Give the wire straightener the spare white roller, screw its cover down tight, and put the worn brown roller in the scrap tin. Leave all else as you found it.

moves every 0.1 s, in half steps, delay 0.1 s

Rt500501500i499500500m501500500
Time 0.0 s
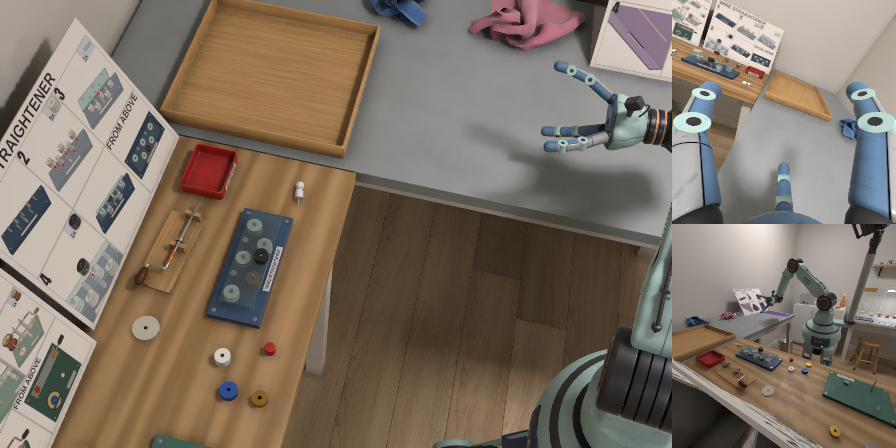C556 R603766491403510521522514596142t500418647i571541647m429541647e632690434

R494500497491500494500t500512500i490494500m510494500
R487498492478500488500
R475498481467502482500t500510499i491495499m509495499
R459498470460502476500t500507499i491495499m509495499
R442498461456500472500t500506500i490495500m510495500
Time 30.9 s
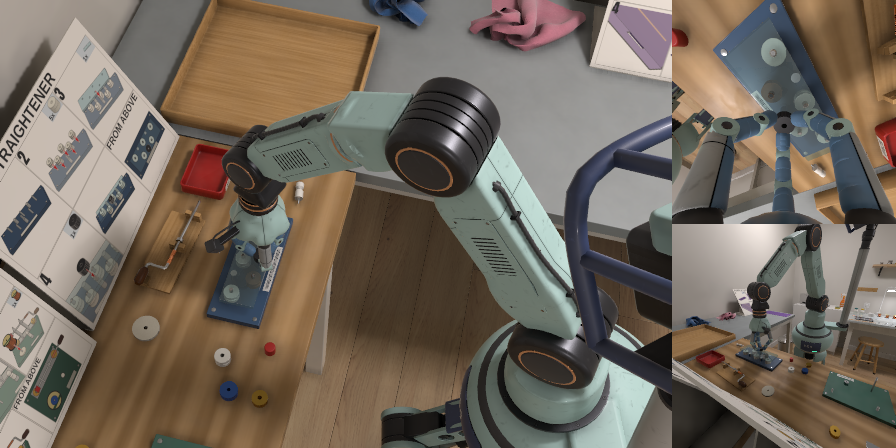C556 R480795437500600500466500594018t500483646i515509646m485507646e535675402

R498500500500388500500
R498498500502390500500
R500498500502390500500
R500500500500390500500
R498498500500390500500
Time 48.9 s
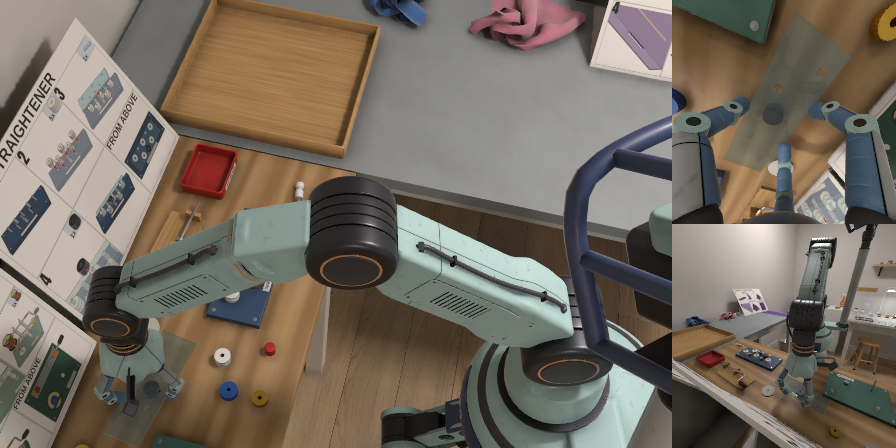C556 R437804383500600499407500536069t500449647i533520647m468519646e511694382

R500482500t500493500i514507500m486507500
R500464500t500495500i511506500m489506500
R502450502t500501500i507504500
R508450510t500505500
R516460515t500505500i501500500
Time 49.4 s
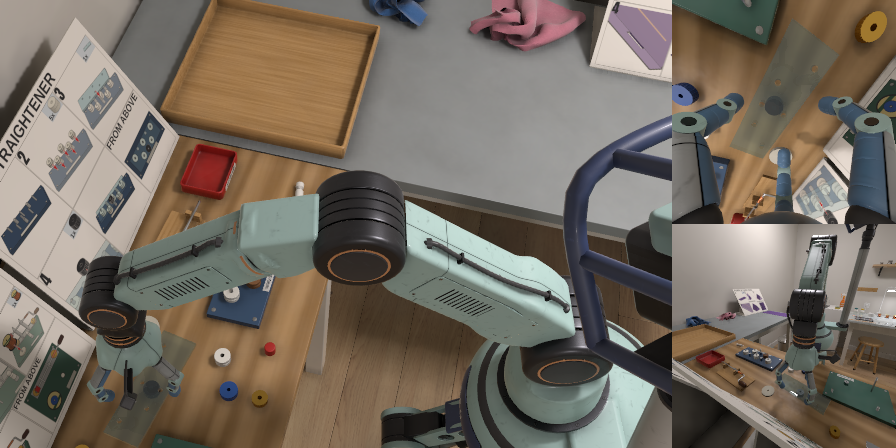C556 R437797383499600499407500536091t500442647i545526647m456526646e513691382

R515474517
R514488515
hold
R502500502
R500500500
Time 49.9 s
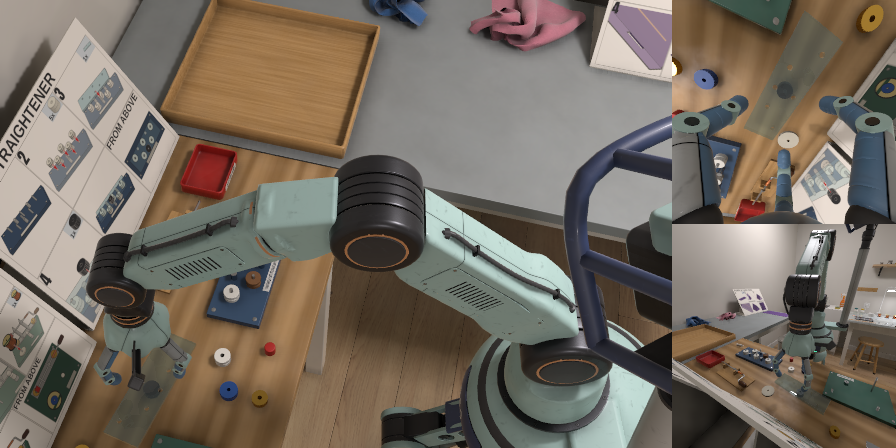C556 R440791387499600499407500536089t500447647i545526647m455526646e517687384

hold
Rt500505500i495497500m505497501
R505500505500498500500t500511500i490494500m511494501
R510500512500494500500t500511500i490494500
R520500522500488500500t500512500i490494500m510494500
R529502532500484500500t500512500i489494500m511493500
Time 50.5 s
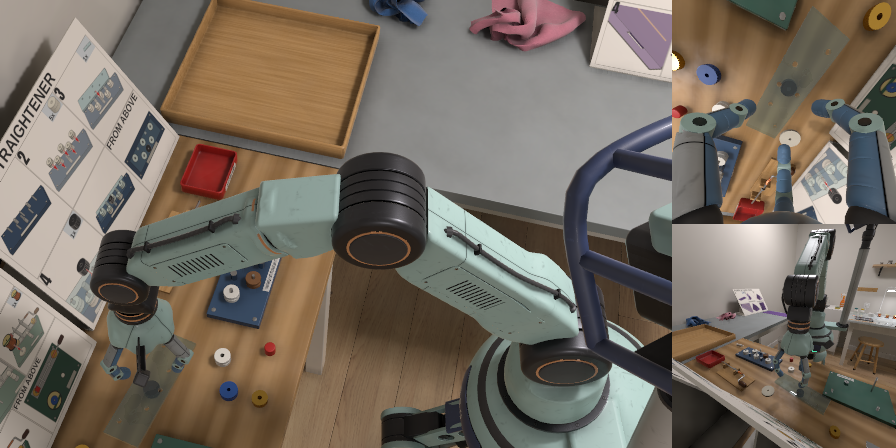C556 R442791389500600499405500532065t500459647i535520647m465520647e519685385

R541502544502478500500t500513500i489494500m511493500
R547502551502472500500t500513500i489494500m511493500
R553502556500470498500t500504499i496498499m504498499
R552502558500470498500t500507498i492495497m509495497
R552502558502470500500t500502499i498499499m503499499
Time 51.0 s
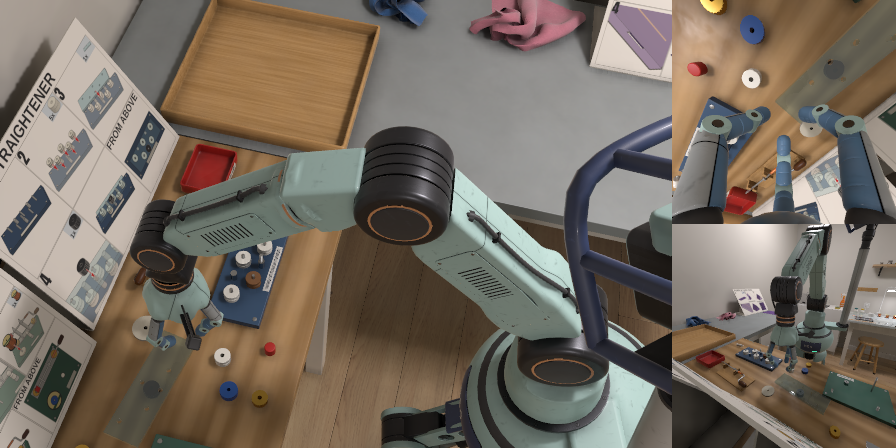C556 R454791402500600499400500510037t500473647i523514646m477513647e524680389

R553502556502470500500t500506499i495497499m506497498
R555502557502470498500t500500501i500500501m499501501
R553502556502470498500t500501500i499499500m502499500
R551502556500472498500t500498501i502501501m498501501
R549502554500472498500i501500501
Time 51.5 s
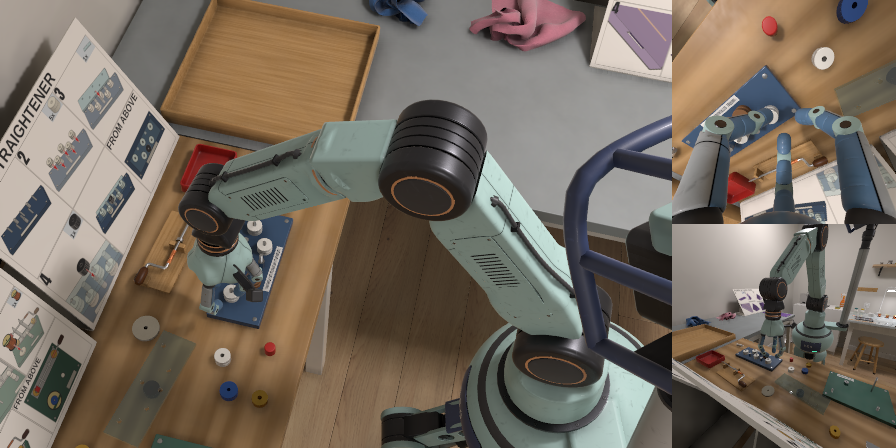C556 R468792418500600500402499481029t500477646i520512646m482511646e532675394

R542502546502476498500m498501501
R534502537502480500500
R524502525500486500500
R516500515500492498500
hold
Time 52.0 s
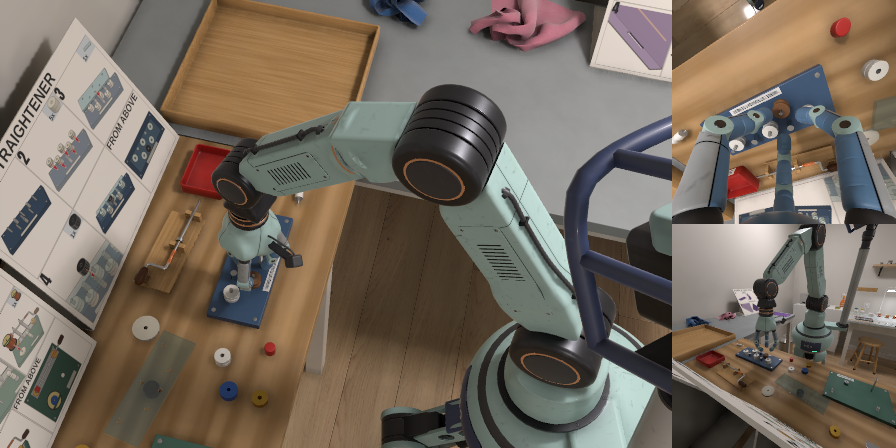C556 R477792429500600499407500463032t500476647i521512647m480512647e536673397

R500500502
hold
hold
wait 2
R500512500
R500526500
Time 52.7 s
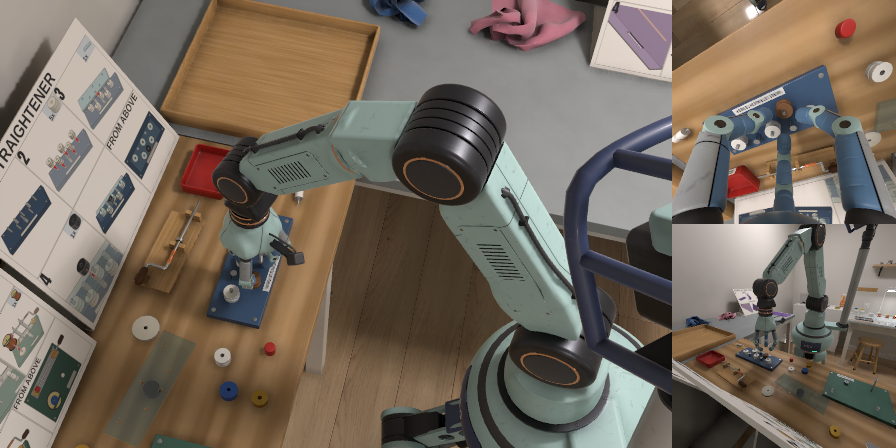C556 R477792429500600500407500463032t500476647i521512647m480512647e536673398

R500532500
R500532500
R500530500
R500524500
R500512500
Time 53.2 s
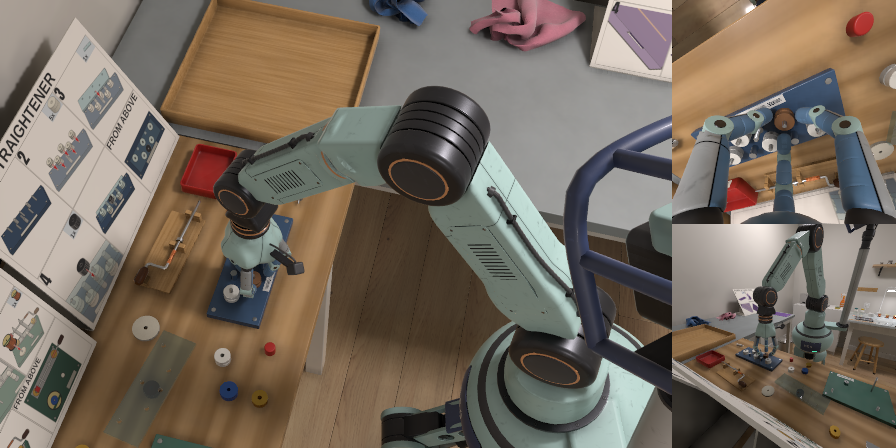C556 R478801429500600500407500463032t500476647i521512647m480512647e532676400

R500504500
hold
hold
Rt500505500i496498500m504497500
hold
Rt500505500i496498500m505497500
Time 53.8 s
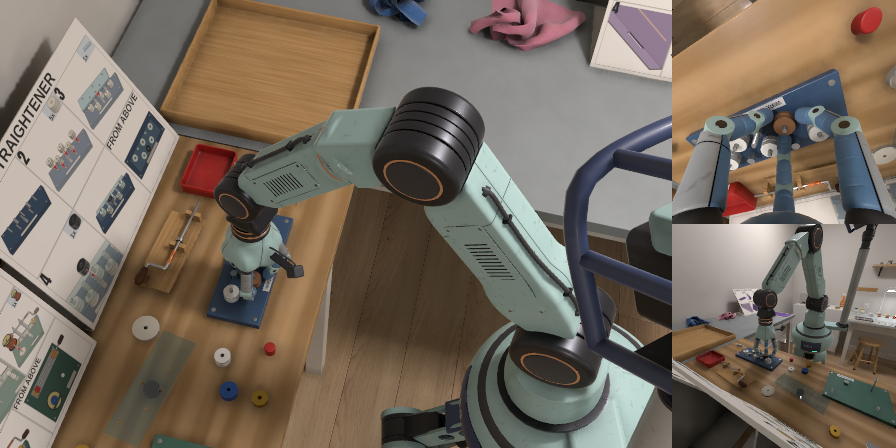C556 R478802429500600500407500463028t500479647i519511647m481511647e531677400

Rt500505500i496498500m505497500
Rt500505500i495497500m501500500
Rt500502499i497498499m504498498
Rt500505497i493496496m509495495
Ri492495495m510494495
R500498500i492496496
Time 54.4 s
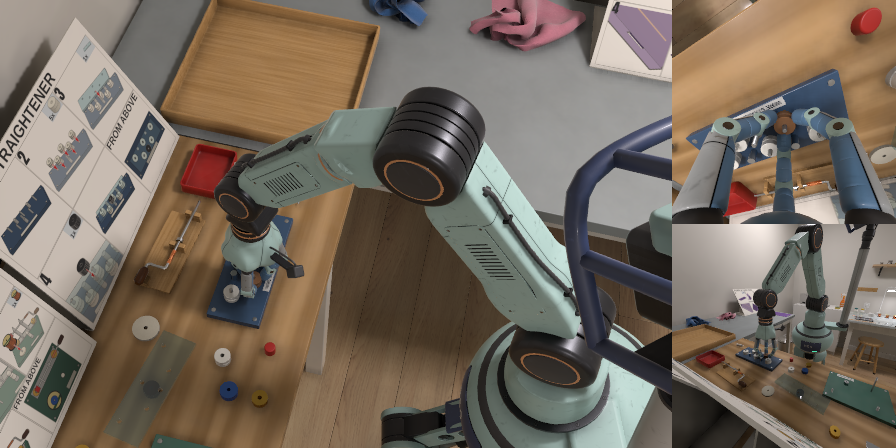C556 R478802429500600500407500463021t500482647i516509647m484509647e531677400

R500488500m509495496
R500474500i493497497
R500460500
R499448504
R494442521500496500500
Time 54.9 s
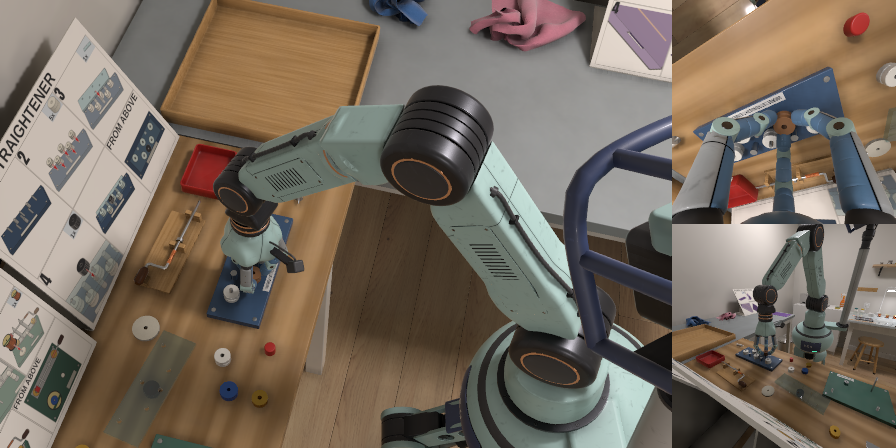C556 R477797429500600500407500463020t500482646i516509646m484509647e534674399

R483446546500490500500
R472468572500482500500
R465488593500478500500
R461500601500478500500t500507497i492496496m510495495
R461500601502478500500i491496496m511494495
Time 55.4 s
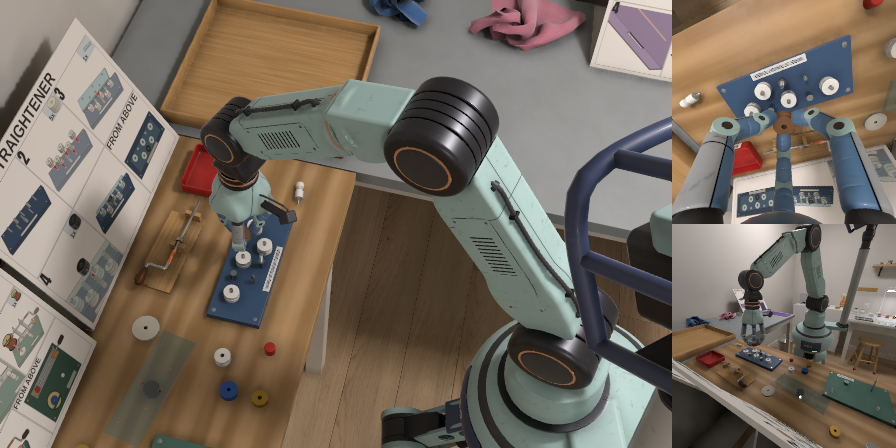C556 R472786444500600500412500452020t500482646i516509646m484509647e533676404

R461500601502476500500t500508496i490495495m512494494
R461500603502476500500
R463502603502478502500
R463504599502478502500m512493494
R468522584502480500500
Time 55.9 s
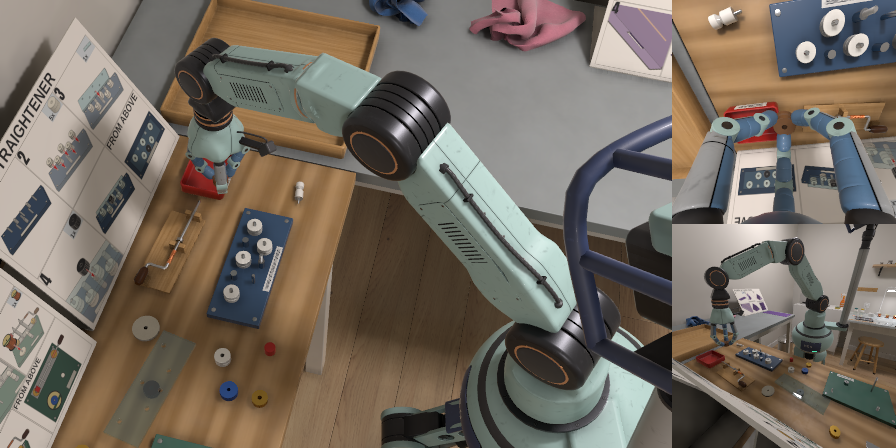C556 R461786472500600499425500434020t500483646i516509646m484509647e524692420

R474542564502486500500
R485542536502492502500
R495532513
R500516502t500506498i491496496m510494495
Rt500505498i493497497m508495496
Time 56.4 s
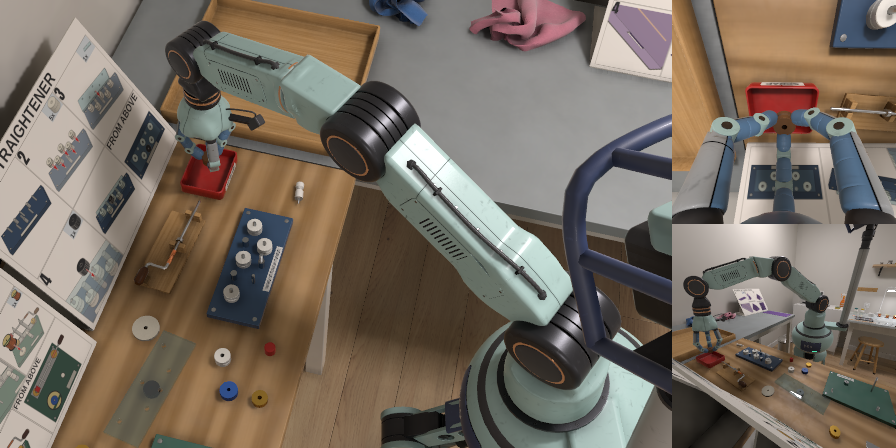C556 R455794486500600500433500426020t500483646i516509646m484509647e518708431

hold
hold
R502510500
R504520501
R504528501
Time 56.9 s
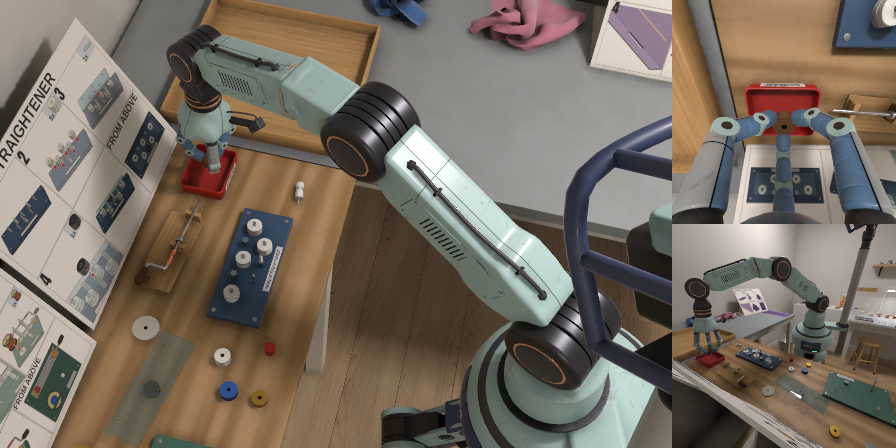C556 R455796486499600500433500426020t500482646i516509646m484509647e518708431

R504530501
R502528500
R500524500
R500520500
R500516500
